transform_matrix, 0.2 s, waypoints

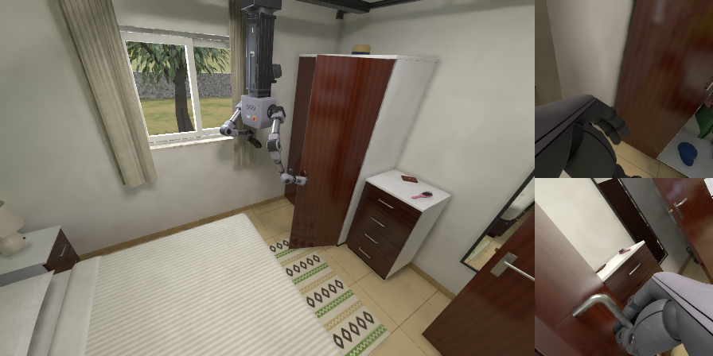R 110 -540 1060, 92 25 -30, 26 -96 1, 0, tips 13 45 123, 21 50 123, 5 50 125, -11 55 121, -29 52 109. L 188 168 1114, 19 -67 -71, -88 -43 18, 49, tips 15 -15 124, 23 -80 126, 5 -79 125, -14 -80 122, -35 -80 109. Base. Camera -1286 -1425 1979, 62 60 -50, 72 -69 5
right matrix: 0.285 0.263 0.922 0.110 0.086 -0.965 0.249 -0.540 0.955 0.008 -0.297 1.060; gripper: 0.000; thumb: 0.013 0.045 0.123; index: 0.021 0.050 0.123; middle: 0.005 0.050 0.125; ring: -0.011 0.055 0.121; little: -0.029 0.052 0.109
left matrix: 0.431 -0.883 0.188 0.188 -0.597 -0.435 -0.674 0.168 0.677 0.178 -0.715 1.114; gripper: 0.049; thumb: 0.015 -0.015 0.124; index: 0.023 -0.080 0.126; middle: 0.005 -0.079 0.125; ring: -0.014 -0.080 0.122; little: -0.035 -0.080 0.109
base: 0.000 0.000 0.000

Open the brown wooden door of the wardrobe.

right matrix: 0.277 0.295 0.915 0.069 0.088 -0.956 0.281 -0.626 0.957 0.002 -0.290 1.060; gripper: 0.001; thumb: 0.020 0.077 0.104; index: 0.020 0.036 0.116; middle: 0.005 0.041 0.119; ring: -0.011 0.051 0.119; little: -0.029 0.051 0.109
left matrix: 0.436 -0.880 0.188 0.189 -0.599 -0.440 -0.670 0.168 0.672 0.180 -0.719 1.114; thumb: 0.015 -0.014 0.124; index: 0.023 -0.079 0.125; ring: -0.014 -0.079 0.122
